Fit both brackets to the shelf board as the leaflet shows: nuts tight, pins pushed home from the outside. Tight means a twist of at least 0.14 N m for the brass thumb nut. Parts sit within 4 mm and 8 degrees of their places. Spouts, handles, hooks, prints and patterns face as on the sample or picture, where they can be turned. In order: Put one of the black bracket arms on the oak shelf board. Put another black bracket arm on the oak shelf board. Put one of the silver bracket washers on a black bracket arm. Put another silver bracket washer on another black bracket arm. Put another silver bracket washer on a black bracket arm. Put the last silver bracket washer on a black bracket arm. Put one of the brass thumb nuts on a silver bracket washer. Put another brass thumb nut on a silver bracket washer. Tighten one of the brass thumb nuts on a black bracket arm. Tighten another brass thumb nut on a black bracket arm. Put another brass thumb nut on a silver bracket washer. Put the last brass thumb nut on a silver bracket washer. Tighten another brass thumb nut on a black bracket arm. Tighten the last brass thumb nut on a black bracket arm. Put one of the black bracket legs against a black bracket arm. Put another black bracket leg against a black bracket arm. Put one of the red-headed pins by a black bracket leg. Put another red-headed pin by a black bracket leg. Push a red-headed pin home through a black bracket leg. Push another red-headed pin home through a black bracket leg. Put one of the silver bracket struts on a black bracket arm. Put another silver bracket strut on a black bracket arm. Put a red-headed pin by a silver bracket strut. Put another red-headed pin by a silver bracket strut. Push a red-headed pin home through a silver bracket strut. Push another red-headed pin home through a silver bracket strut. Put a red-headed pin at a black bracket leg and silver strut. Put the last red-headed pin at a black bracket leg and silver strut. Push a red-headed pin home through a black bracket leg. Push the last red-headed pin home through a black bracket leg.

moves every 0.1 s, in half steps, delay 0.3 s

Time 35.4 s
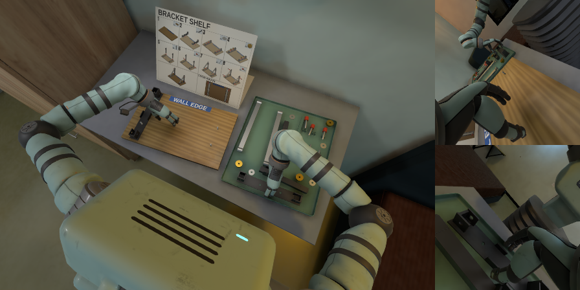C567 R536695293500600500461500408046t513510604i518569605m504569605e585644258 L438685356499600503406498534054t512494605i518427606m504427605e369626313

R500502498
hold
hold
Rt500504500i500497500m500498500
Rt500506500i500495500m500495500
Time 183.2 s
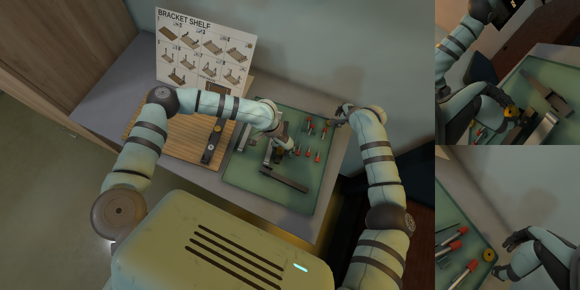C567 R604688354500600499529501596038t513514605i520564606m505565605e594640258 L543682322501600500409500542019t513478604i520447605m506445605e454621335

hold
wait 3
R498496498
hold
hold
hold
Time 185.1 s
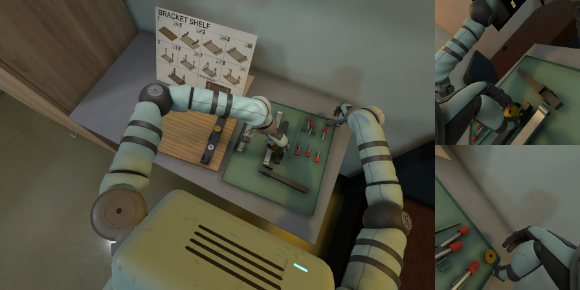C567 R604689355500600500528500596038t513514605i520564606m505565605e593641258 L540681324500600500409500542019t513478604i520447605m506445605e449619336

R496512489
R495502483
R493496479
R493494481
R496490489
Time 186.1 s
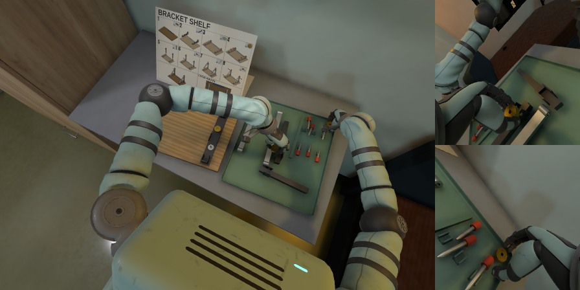C567 R601695353500600500528500596038t513514605i520565606m505565605e592645257 L540681324500600500409500542019t513478604i520447605m506445605e449619336

hold
R500502502
R501508506498502500500
R498506500
R495502491
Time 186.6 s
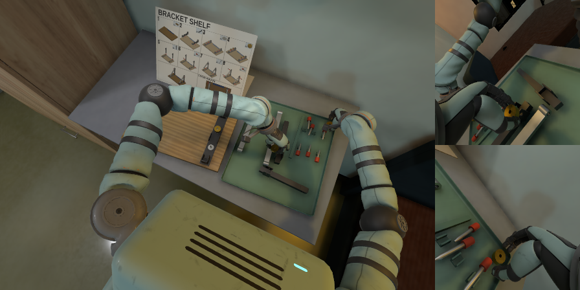C567 R601695354500600500527500596038t513514605i520565606m505565605e592645257 L540681324500600500409500542019t513478604i520447605m506445605e449619336

R496500485
R494496485
R497488493
R500482502
R499486504
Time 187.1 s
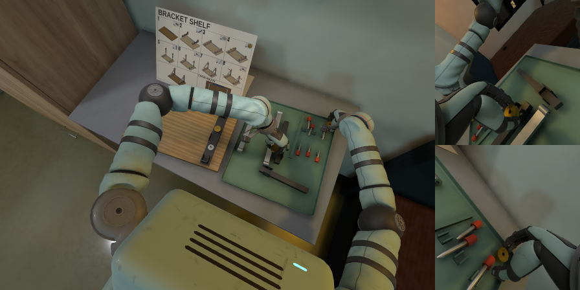C567 R601697353500600499528501596038t513514605i520565606m505565605e591645257 L540681324500600500409500542019t513478604i520447605m506445605e449619336

hold
R498496498
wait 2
R498508498502500498500t500501500i500499500m500499500
R500520500
R500516498502500500500
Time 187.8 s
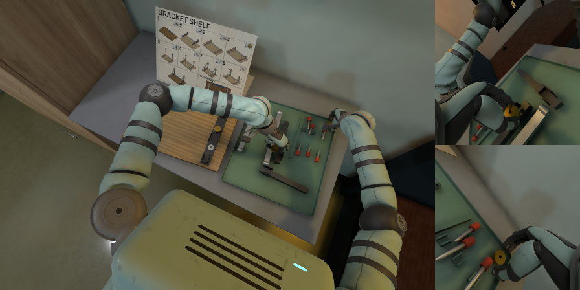C567 R601695353500600499528501596038t513514605i520565606m505565605e592645257 L540681324500600500409500542019t513478604i520447605m506445605e449619336

R498506498
hold
hold
Rt500503500i500496500m500498500
Rt500505500i500494500m500496500
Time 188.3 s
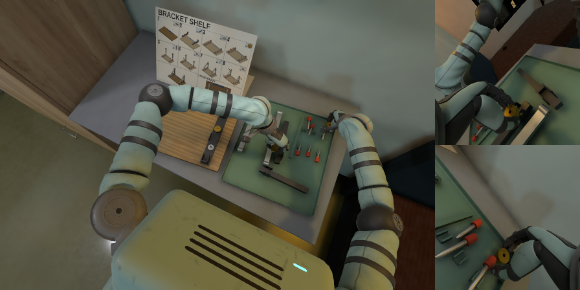C567 R601698354500600501528499596036t513515605i520564606m505563605e591646257 L540681324500600500409500542019t513478604i520447605m506445605e449619336

Ri500494500m500496500
Rt500505500i500494500m500496501
Rt500505500i500494500m500496501
Rt500505500i500493500m500495500
Rt499500500i500498500m500494500
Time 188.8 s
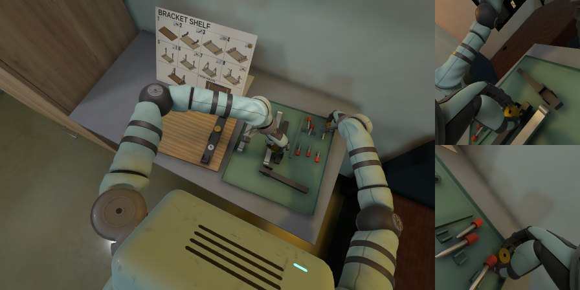C567 R601699354500600500528500596027t513519605i520558606m505559605e591646257 L540682324500600500409500542019t513478604i520447605m506445605e449619336

Rt500502499i500497499m500498499
Rt501510497i499494498m500496498
Rt502519494i499491497m500494496
Rt502523493i498490497m500491496
Ri498489496
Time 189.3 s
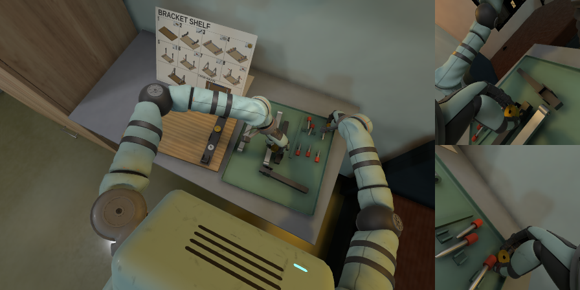C567 R601699354500600501528500596022t513520605i520554606m505554606e591646257 L540681324500600500409500542019t513478604i520447605m506445605e449619336

Rt502520494
hold
hold
R497470495500498500500 L488498502500498500500
R495448493500496500500 L477498507
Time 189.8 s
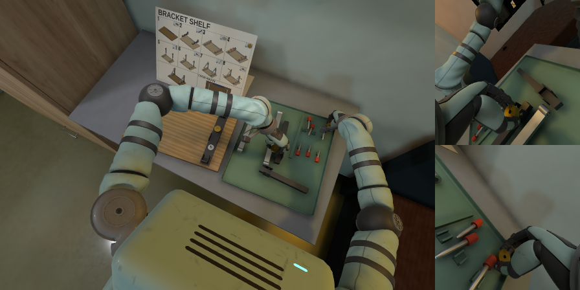C567 R601699354500600500528500596018t513523604i520553605m505555605e591646257 L540681324500600500409500542019t513478604i520447605m506445605e449619336

R484454483500484500500 L464498509
R472468471500472500500e526494476 L455498513500498502500
R469480467500466500500 L451498515
R467488465500464500500 L451498517500498502500
R467490465500464500500 L449500516
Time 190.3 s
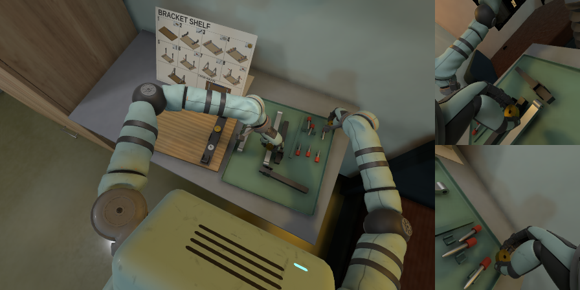C567 R599691351500600501520499598018t513523604i520553605m505555605e594645255 L534682326500600500409500541019t513478604i520447605m506445605e445619336

R467490465498462500500 L449498516498498500500
R467492465498462502500 L449498516498496500500
R467492465500464502500 L447500518
R467490465500464500500 L449498518500498502500
R467490465500464500500 L451498517
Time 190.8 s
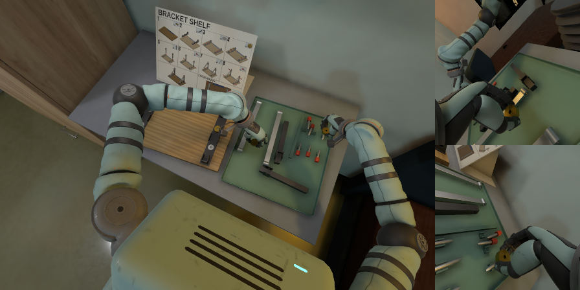C567 R591688342501600500486500599018t513523604i520553605m506555605e601645247 L521682331499600499408500539019t513478604i520447605m506445605e432619336

R467492465498462502500 L451498517500498502500
R467492465498462502500 L449500516e465492491
R467490465500464500500 L449500516498498502500
R467490465500464500500 L449498516498496502500
R467492465500464502500 L455498515
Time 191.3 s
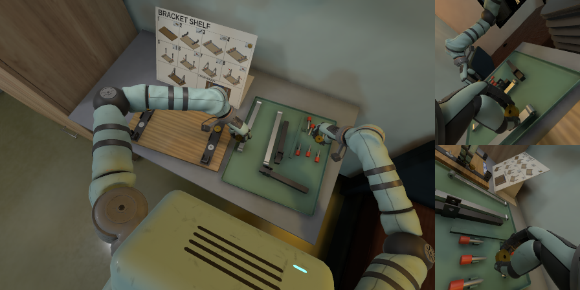C567 R582687333500600500453500588018t513523604i520553605m506555605e604646242 L507682336498600498407499537019t513478604i520447605m506445605e419618333

R467492467500462502500 L462498512
R469490467498462500500 L468498509500498502500
R469490465498464500500 L472498508
R467490465500464500500 L481498505
R469492467500464502500 L485496504
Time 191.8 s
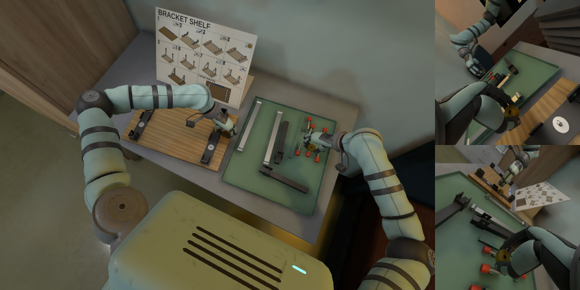C567 R573685324500600501426500567018t513523604i520553605m506555605e605647239 L495683340498600497406499535019t513478604i520447605m506445605e410616330

R472492469498468502500 L490496500
R476492474498472500500 L494498499
R485494481500482500500 L498498500
R491496491500492500500
R497496495
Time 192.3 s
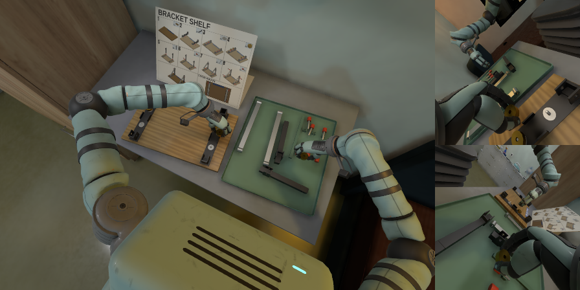C567 R565683316500600500409500541018t513523604i520553605m506555605e605646239 L490683341497600497406499535019t513478604i520447605m506445605e406616328

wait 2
L498496498
hold
R502498498
hold
R500498498
hold
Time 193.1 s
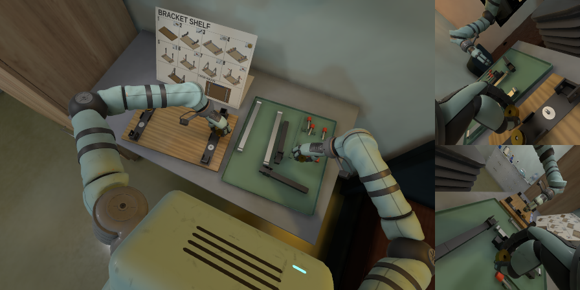C567 R563683314500600500406500535018t513523604i520553605m506555605e605646239 L490683342497600497406498535019t513478604i520447605m506445605e406616328

hold
Rt503521493i498490497
B499505500
B496514500
B494525500
B491535500
B489544500
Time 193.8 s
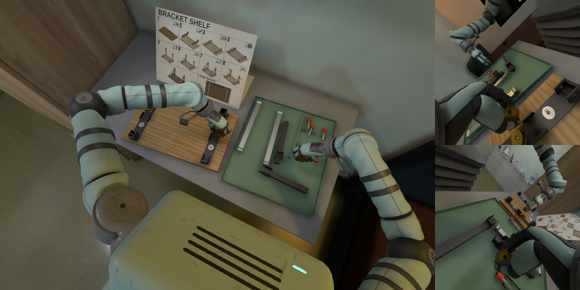C567 R563683314500600500406500535018t513523604i520553606m506555605e604646239 L490683342497600497406498535019t513478604i520447605m506445605e405616328

B487551500
B486556500
B485560500
B485563500
B484565500
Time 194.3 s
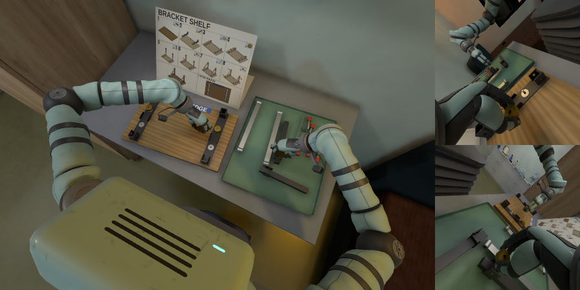C567 R542683319500600500406500535018t514523604i520553606m505555605e584646244 L469683347497600497406498535019t513478604i520447605m506445605e384616333

B484564500
B484562500
B486557500
Lt502480493i500509497m499509497 B487551500
B489544500
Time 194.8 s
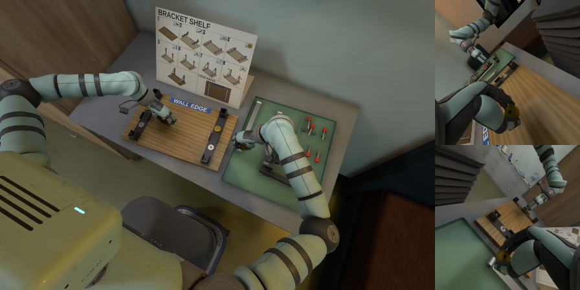C567 R508683327500600500406500535018t514523604i520553606m505555605e550646252 L434683355497600497406498535019t513478604i520447605m506445605e350616341

B491536500
B494527500
B496517500
hold
hold
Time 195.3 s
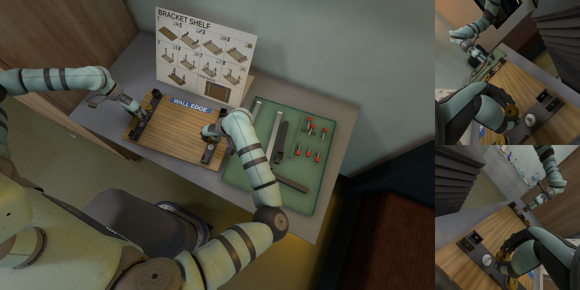C567 R481683334500600500406501535018t514523604i520553606m506555605e523646258 L407683361497600497406499535018t513477604i521447605m505445606e324616348

hold
hold
hold
hold
hold
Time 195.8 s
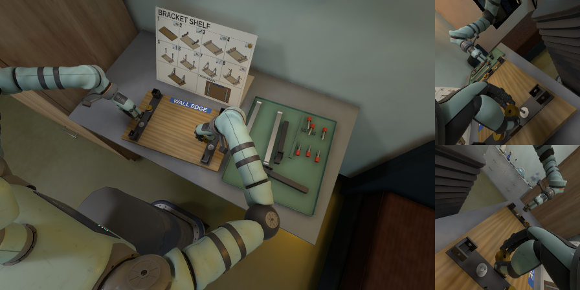C567 R478683335500600500406500535018t514523604i520553606m505555605e519646259 L404683362497600497406498535018t513477604i522447605m505445606e320616349

hold
hold
hold
R514504488494500501500t501520493i498489496m499491497 L512506488501500496500
R527514482490500500500 L521514479503500492500
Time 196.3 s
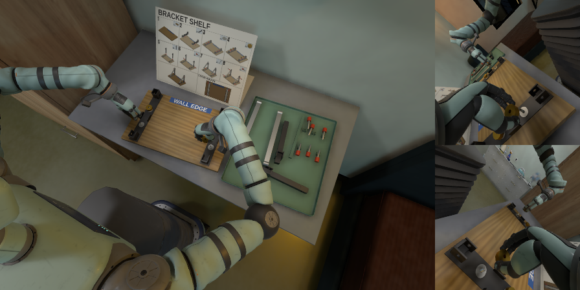C567 R477683335500600500406500535018t514523604i520553606m505555605e519646259 L403683362497600497406499535018t513477604i522447605m505445606e319616349

R523522485 L517520484503500494500
R509524493498500500500 L507522493
R500516498 L501514496
R498506498 L498504498
L498500498
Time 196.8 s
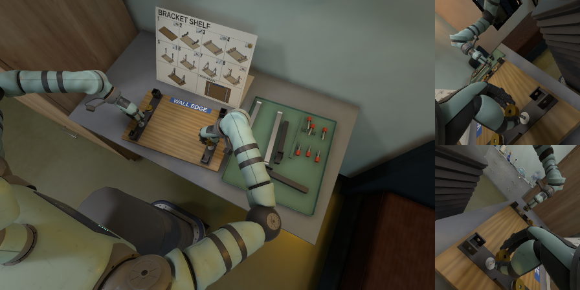C567 R481686332500600495406502535018t513523604i520553605m505555605e519646258 L407686360500600498406501535018t513477604i522447605m505445606e320618349

Lt503482494i497510497
hold
hold
hold
R498502498502500502500 L498502498
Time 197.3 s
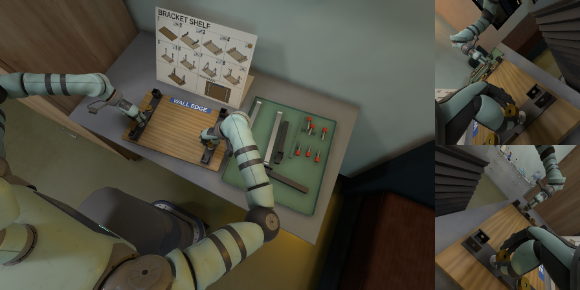C567 R481689332500600495406502535018t513523604i520553605m505555605e519648258 L407689360501600498406501535018t513477604i521447605m505445606e321620349

R496506497503500505500 L498506498
R498508498 L498508498
R501506496 L500506498
R499504496 L500504498
hold
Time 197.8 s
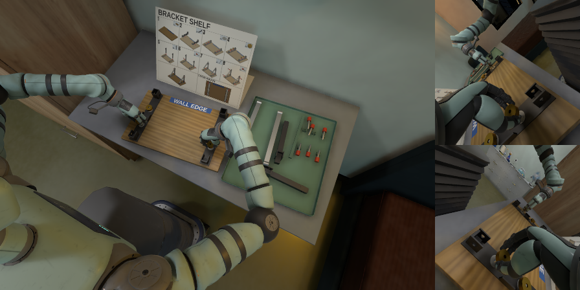C567 R481690332498600496406500535018t513523604i520553605m505555605e518649257 L407690360501600498406501535019t514477604i520446606m505445606e321621349

R500500498 L498498498
R500498498
hold
hold
hold
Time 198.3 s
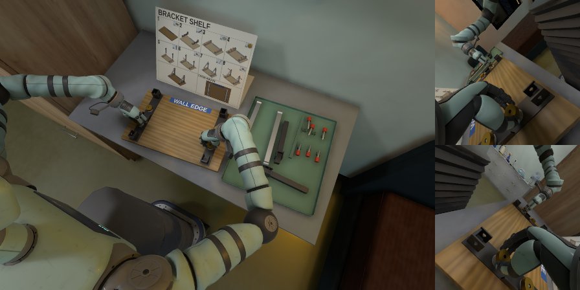C567 R481692332498600496406499535018t513523604i520553605m505555605e518650257 L407692360501600498406501535019t514477604i520446606m505445606e321622349

R501502496500500498500 L500504498500502500500
R499508496503500496500 L500510498t501482494
R499508496 L500508498
R500502498
hold
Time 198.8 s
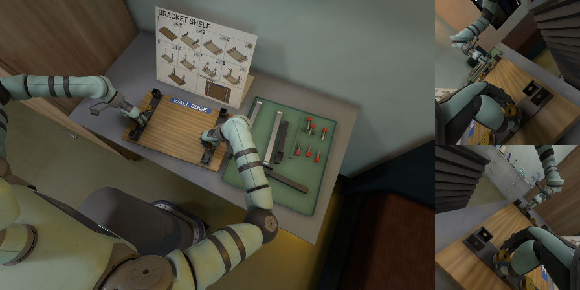C567 R481693332499600496406500535018t513523604i520553605m505555605e518650257 L407693360501600498407501536019t514477604i520446606m505445606e321622349

L500500498500500502500
hold
hold
hold
R500500498502510498500 L500502498504510501500
R500502498505524497500 L500504498506524501500
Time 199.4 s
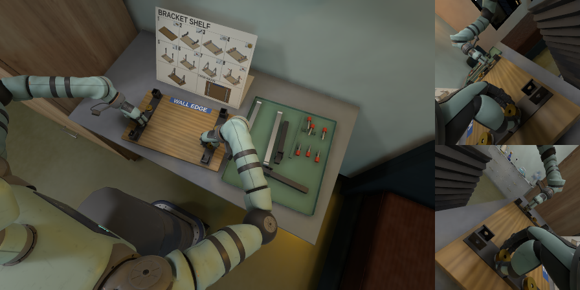C567 R481694332499600497406500535018t512523604i520553605m505555605e518651256 L407694360500600498407501536019t513477604i520446606m505445605e322623350

R502502498504556499500 L500504498504552501500
R502502498502590498500 L500504500500578500500
R502502498500604500500e507518453 L500504500500590500500t500481494e568520519
R502502498500606500500 L502504498500592502500
R502502498500606500500 L500504498502592502500
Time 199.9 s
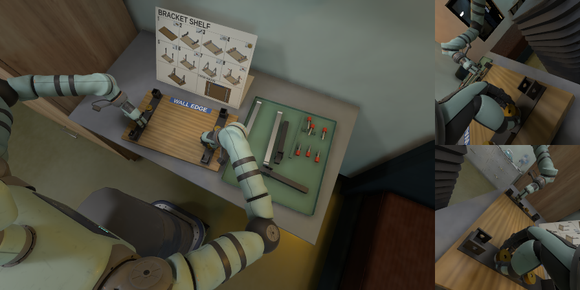C567 R481694332501600500422501562018t513524604i520553605m505555605e519652252 L407694360500600500420500560019t514477604i520447606m505446605e325625351

R501502496502606500500e467548501 L500504498502592500500
R501502496502608500500 L502504498500592502500
R502502498500610500500 L502502498500592502500
R502502498500608500500 L502502498502592500500
R503500496500602498500t501514496i498491497m500492497 L502502498502588500500t500486496i499507498m500506498
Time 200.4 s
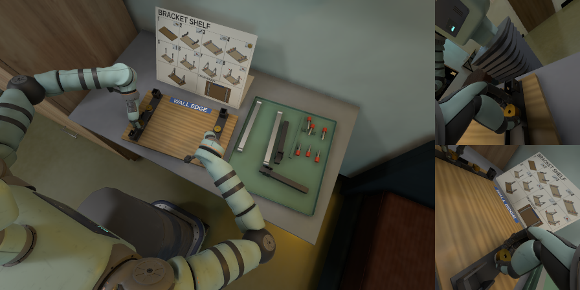C567 R481694332500600499509501600018t513524604i520554605m505556605e517659245 L407694360501600500493500600018t513477604i520447605m505446605e343628355

R501500496500568498500t500505499i499497499m500498499 L503502496500560502500t500495499i500503499m500502499
R501500496498532498500t499500500i500501500m500501500 L503500496500530502500t500501500i500499500m500499500
R501496496t499499500i500501500m500502500 L503498496t500501500i500499500m500499500
R501492496500496500500t499499500i500502500m500502500 L501494496502496500500t500502500i499498500m500498500
R501486496500482500500t499498500i500502500m500502500 L501486496502482500500t499502500i499498500m500498500
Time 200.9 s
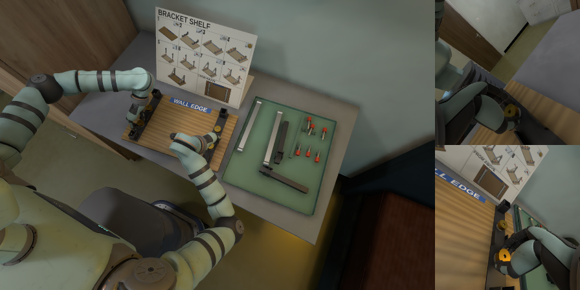C567 R481694332499600500578500562020t514523604i520555605m505556605e497674255 L407694360500600499559500581020t513478604i521446606m505445605e358628356

R501480496500468500500t499495500i500506500m500505500 L501482496500468500500t499505500i499493500m500495500
R500486498500440500500t499495500m500504500 L500486498500440500500i500493499e471490502
R500494498500414500500t499497500 L498494498500412500500t500502500e451496501
R500496498500400500500t500499500i499501500 L498498498500400500500i500499500
R498496498500398502500 L498498498500398498500
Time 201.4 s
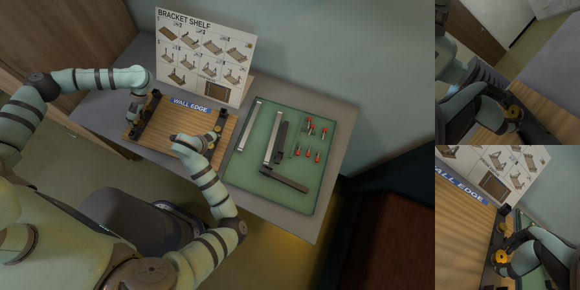C567 R481691332500600500567501574028t513519604i521560606m505560605e499673254 L407692360500600500544500590029t513482604i520441606m505441605e356627356

R498496498500398502500 L498498500500396498500
R500496498502398502500m501500500 L498498500500396500500
R502496498502398502500e517468507 L498498500500396498500e424484482
R502496500500400502500 L498498498500398498500
R500496500500400502500 L498498498500398498500
